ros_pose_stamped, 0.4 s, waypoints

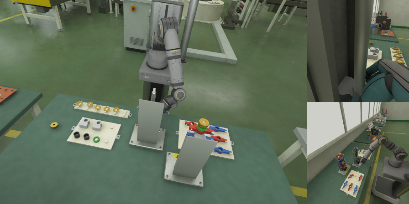R 555 46 89, 67 -2 -74, -3 -100 0, 14, tips 14 21 104, 13 57 105, 6 37 53. Base. Camera 1080 92 721, -75 -6 -66, -17 98 10
pose: {position: {x: 0.5551, y: 0.0460, z: 0.0886}, orientation: {x: 0.933, y: -0.015, z: 0.359, w: 0.006}}
gripper: {position: 0.0142}
thumb: {thumb_x: 0.0135, thumb_y: 0.0207, thumb_z: 0.1042}
index: {index_x: 0.0129, index_y: 0.0574, index_z: 0.1047}
middle: {middle_x: 0.0058, middle_y: 0.0375, middle_z: 0.0527}
base: {forward: 0.0000, left: 0.0000, turn_left: 0.000}

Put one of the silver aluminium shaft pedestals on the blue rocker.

pose: {position: {x: 0.5551, y: 0.0459, z: 0.0889}, orientation: {x: 0.933, y: -0.015, z: 0.359, w: 0.006}}
gripper: {position: 0.0179}
thumb: {thumb_x: 0.0132, thumb_y: 0.0175, thumb_z: 0.1045}
index: {index_x: 0.0126, index_y: 0.0603, index_z: 0.1051}
middle: {middle_x: 0.0058, middle_y: 0.0375, middle_z: 0.0526}
